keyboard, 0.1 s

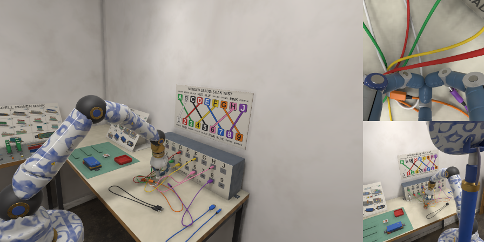R -83 528 905, 5 95 31, 81 15 -57, 0, tips 0 -8 135, 10 6 134, -3 5 132. Base. Camera 561, 1 24 97, 100 -6 0

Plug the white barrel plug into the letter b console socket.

> d1 f5 w7 x1 thumb 0 2 0 index -2 -1 0 middle 2 -1 0
